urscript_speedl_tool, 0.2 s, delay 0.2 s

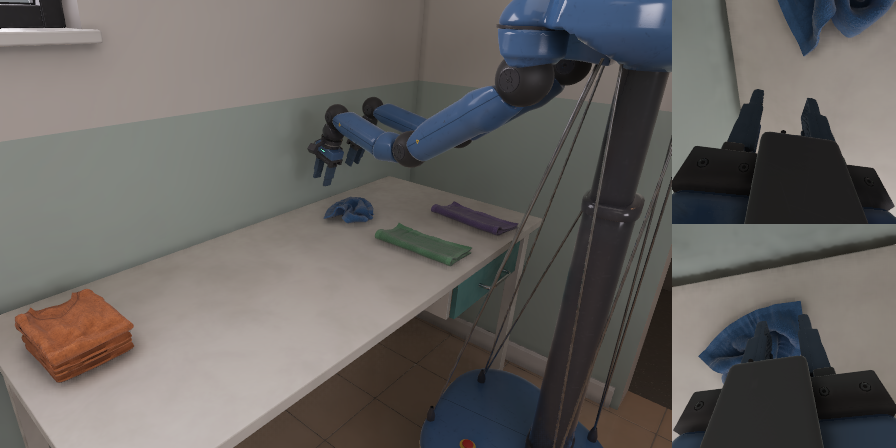R 74 518 1783, -28 93 25, 67 0 74, 32. L -35 517 1567, -20 96 19, 62 27 -74, 44. Base. Camera 1484, 1 40 92, 100 -2 0

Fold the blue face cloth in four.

speedl(in_tool([-0.038, -0.003, 0.089, 0.00, 0.00, 0.00]), a=5) # right
rq_move(169) # right
speedl(in_tool([0.002, 0.028, 0.089, 0.00, 0.00, 0.00]), a=5) # left
rq_move(136) # left
set_base([0.000, 0.000, 0.00])
